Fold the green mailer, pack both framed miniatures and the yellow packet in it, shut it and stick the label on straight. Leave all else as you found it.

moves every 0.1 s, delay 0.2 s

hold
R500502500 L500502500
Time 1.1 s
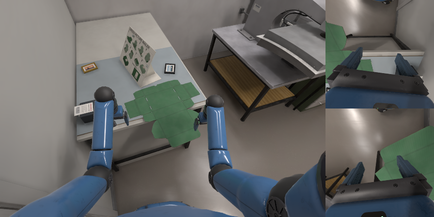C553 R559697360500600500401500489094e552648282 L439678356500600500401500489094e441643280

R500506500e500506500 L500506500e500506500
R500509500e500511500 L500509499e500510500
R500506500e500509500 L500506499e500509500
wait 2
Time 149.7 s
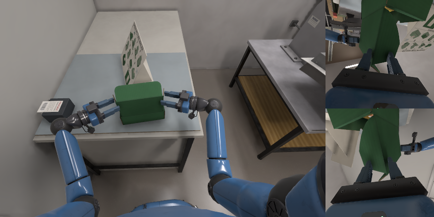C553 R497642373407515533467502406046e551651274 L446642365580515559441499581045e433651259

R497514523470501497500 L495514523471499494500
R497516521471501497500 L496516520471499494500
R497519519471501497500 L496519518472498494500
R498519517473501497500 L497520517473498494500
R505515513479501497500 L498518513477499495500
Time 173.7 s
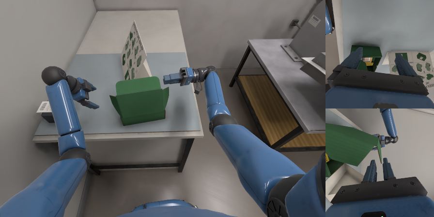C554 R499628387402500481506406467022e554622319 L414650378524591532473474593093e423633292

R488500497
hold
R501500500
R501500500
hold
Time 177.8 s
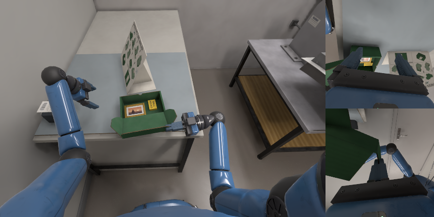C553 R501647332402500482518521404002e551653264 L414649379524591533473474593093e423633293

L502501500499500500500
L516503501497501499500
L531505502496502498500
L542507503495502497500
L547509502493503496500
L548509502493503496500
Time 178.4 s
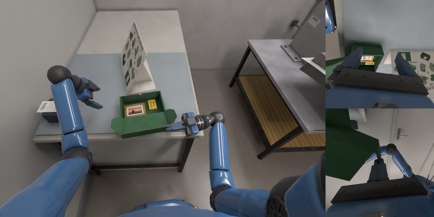C553 R502647332402500481518521404002e551653264 L421651379526592529474477594093e426633294

L548509502493503497500
L548509502493503497500
L546508502493503496500
L540509502494503496500
L532511502495502497500
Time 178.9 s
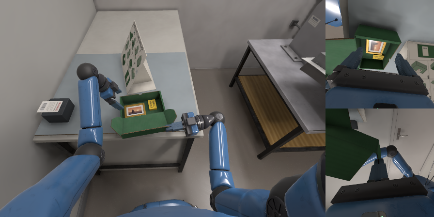C553 R501647332402500481518521404002e551653264 L447656380533593516478491597093e436632297

L521517501
L511523501499501499500
L504526500
L501525500500500500500
L499515500
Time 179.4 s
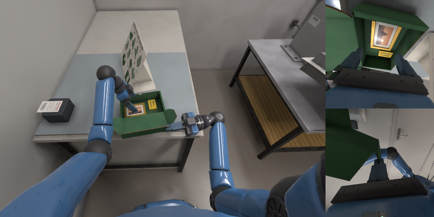C553 R501647332402500481518521404002e551653264 L462664380537593507482500598093e441630299

hold
L500500500
L500500500
hold
hold
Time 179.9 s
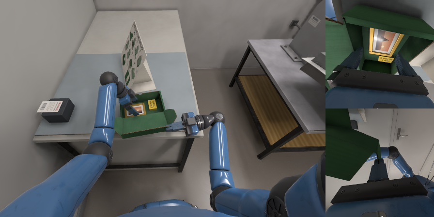C553 R501647332402500481518521404002e551653264 L462671380537593507482500598093e442632298

hold
L500499501
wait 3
L500509503
L500517506
L499518505
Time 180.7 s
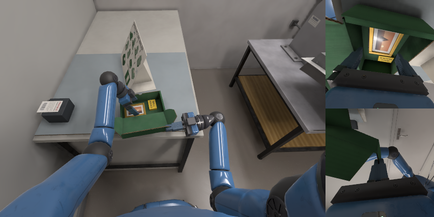C553 R501647332402500481518521404002e551653264 L462671380537593507482500598093e442632298

L499515502
L500514500
L500512500
L500507498
L500502496
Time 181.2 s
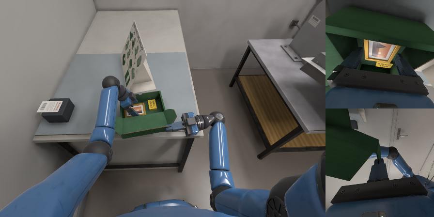C553 R501647332402500481518521404002e551653264 L462679382537593507481500598093e442631298

L501500496
L501500497
hold
L500501500
L500504501
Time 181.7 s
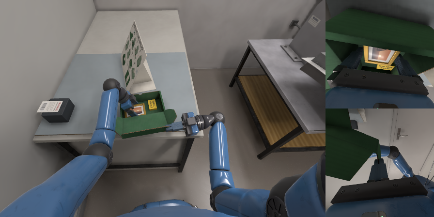C553 R501647332402500481518521404002e551653264 L462681381537593507481500598094e442632297

L500507501
L500508500
L500506500
L500504500
hold
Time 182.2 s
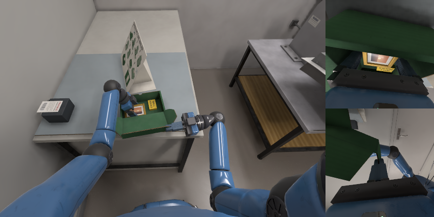C553 R501647332402500481518521404002e551653264 L463684381537593507482500598093e442632297

hold
L500501499500500500460
L500501499500500500460
L500501500499500500460
hold
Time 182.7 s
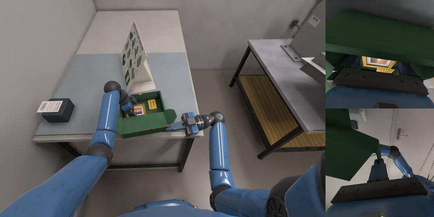C553 R501647332402500481518521404002e551653264 L462685381537593508482499598094e442633296

L500502500500500500490
L503501501500500500490
L506501502499500500490
L508501503500500500500
L507501502500500500510
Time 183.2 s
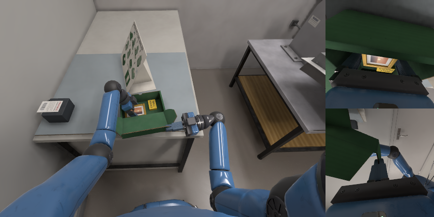C553 R502647332402500481518521404002e551653264 L463684381537593507481500598089e442632297

L505501501
hold
hold
hold
L500499501
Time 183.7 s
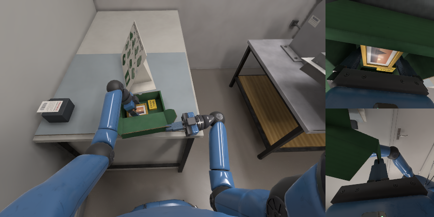C553 R501647332402500481518521404002e551653264 L465684382537593507481500598094e443632297

L500498501
L500494500
L500489500
L500479500
L500470501
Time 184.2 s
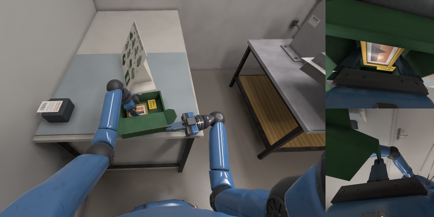C553 R501647332402500481518521404002e551653264 L466683382537593507481500598094e443632297

L500469501
L500473500
L500484500
L500494500
hold
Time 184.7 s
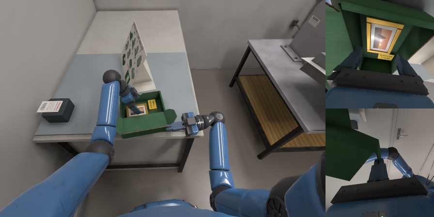C553 R501647332402500481518521404002e551653264 L466668382537593508481499598094e443631299

hold
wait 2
L499488500
L497475500500500499500
L491475499502499497500
L483482498503498495500
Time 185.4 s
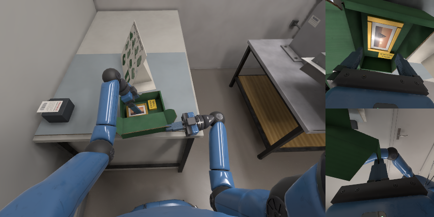C553 R501647332402500481518521404002e551653264 L466666381537593507481500598094e443630299

L472487497505497492500
L463488497507496489500
L457487496509496487500
R499499501 L455486494509496487500
R498494504496500499500 L455486491509495487500
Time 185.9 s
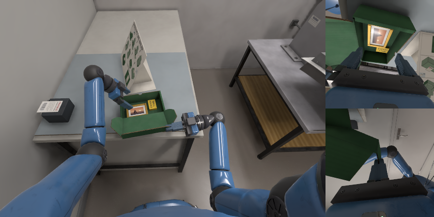C553 R501647332402500481518521404002e551653264 L454656380547587516477494597094e435632296

R497488508492500498500 L456487488509495486500
R496482513487501497500 L459488482509495486500
R496479517484501496500 L464490477509495487500
R496479519482500496500 L471492477508496489500
R495481520482500496500 L478493480506497491460
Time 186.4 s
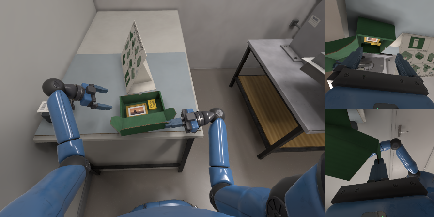C553 R501642336402500482518509402002e551652267 L429648375565568535465486593094e421637286

R495483522482500496500 L492495486505497492460
R496484523482500496500 L505497492505497492460
R496486524482500496500 L512498494506497491460
R495487525481500496500 L514497493506497490468
R495489526481501496500 L514496492507497490500
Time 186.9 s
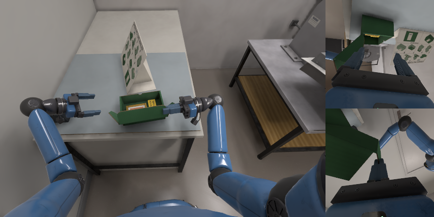C553 R498632347402500482518474405002e551649280 L421645365573550547456482588077e419643275

R495491526482501496500 L513496492507496490500
R495493526482500496500 L513497491507496490500
R495494526483500496500 L513496492507497491500
R496496522486500497500 L511496493506497491500
R497498515490500498524 L510497493505497492500
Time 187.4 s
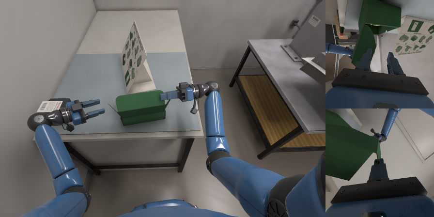C553 R496626361402500482515441421002e551642294 L429643361577529557446480582045e426648263

R498499507494501499500 L509498493504498493500
R501499502 L508497494504498494500
R507499501 L506497495504498495500
R515500502 L505499496503499496500
R524500505
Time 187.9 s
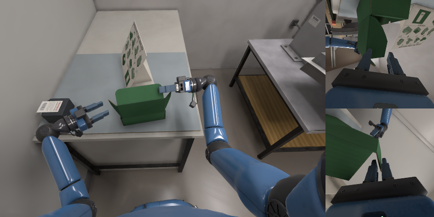C553 R495625369402500482513428432023e551639300 L434641357577513563440481577045e431651255

R530501505503501500519 L501500500
R531507499515506498500
R528513491527511496500
R524514488533514495500
R520515490534515495500
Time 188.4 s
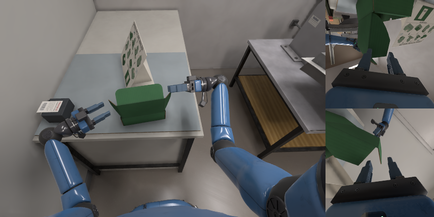C554 R508626369401503486509435425045e556639299 L435641356576509564438481576045e433652253

R511517498533515495500
R501520506533514495500
R492521512532513495500
R488520513528512496500
R492512508517507498500
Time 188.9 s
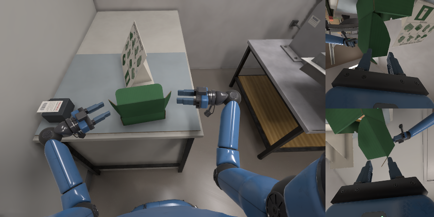C553 R516636368402512519480492402045e556648281 L435641357576508564438481576045e433652254

hold
R500500500
hold
hold
hold
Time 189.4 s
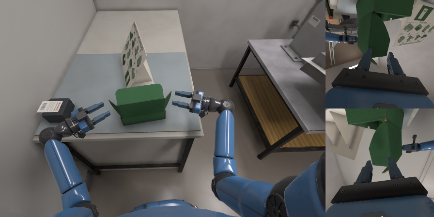C553 R513641371406508532470519407045e554650275 L435641357576509564438481576045e433652253

hold
L501500499
hold
hold
hold
R486499498 L515500504
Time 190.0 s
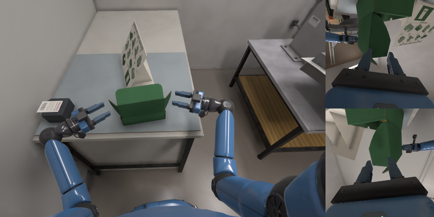C553 R512641371406508532470519407045e554650275 L435641356576509564438481576045e433652253

R474500497499501500500 L528500508499500499500
R474500496 L528500506
R480500495 L521499504
R485500496 L516500502
R481500496499498500500 L519500504499501500500
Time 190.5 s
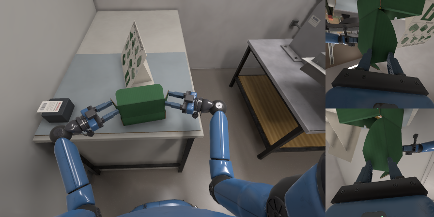C553 R504641370406509534468518407043e552651273 L444641359576509564438482576043e435652252

R478500501494498499500 L519500509495501499500
R477501506489498498500 L519501515489502497500
R476504512484498498500 L518504520484502496500
R475506515480498497500 L516505524480502496500
R475508516478499496500 L516507525479501495500
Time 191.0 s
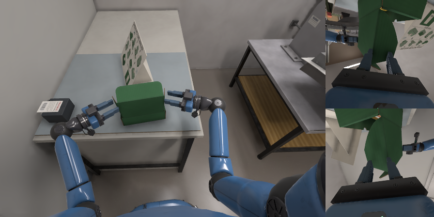C553 R503641373406513533468508405040e552650275 L444641362576512564437493577041e435652254

R475509515478499496500 L516509524479501495500
R476511514479498497500 L516512522478501496500
R476514513479498497500 L517514521478501496500
R476516512478499496500 L517517521478501496500
R476518512478499495500 L517519520478501496500
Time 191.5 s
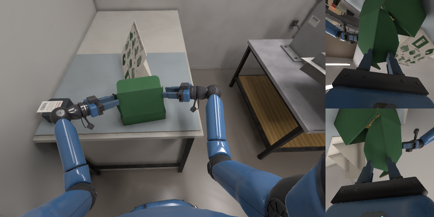C553 R501645384407526524468471410041e552645290 L443644372578527556438529573041e429648268

R478521512478499495500 L516521520478500496500
R494518514479501495500 L503519516478499496500
R506513511483501496500 L498516511480499496500
R515510508488501497500 L498514507483499496500
R525505507493501499500 L499510505487499497500
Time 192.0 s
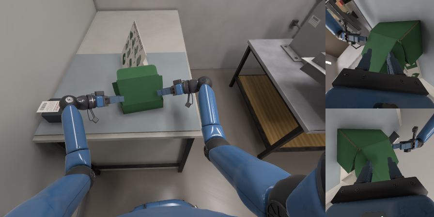C553 R495653390408539511466440427045e549637303 L447653381582539543442560555045e427642280

R531500505496502498540 L499505503492500499500
R521495494491507493500 L500502501496500500500
R507490481484514487500
R500488473480518484500
R498487471478519483500
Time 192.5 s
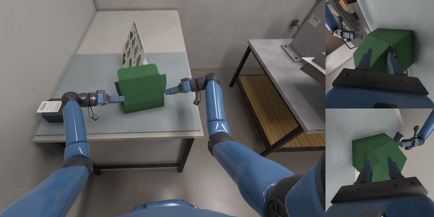C554 R506654390413548511455432442045e553634306 L446657383582543536444571543045e424638286

R495490472477520483500
R491495474477521483500
R485500479483525487500
R478504484490531490500
R473507486494534492500
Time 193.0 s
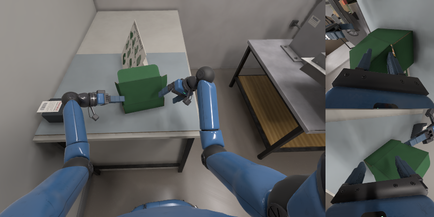C553 R503649376438577515422438495085e547640297 L446657383582543537444571543045e425638287

R471509487496534493500
R470510488498534496500
R470509489500534500500
R470508490504533506500
R470508491508532510500
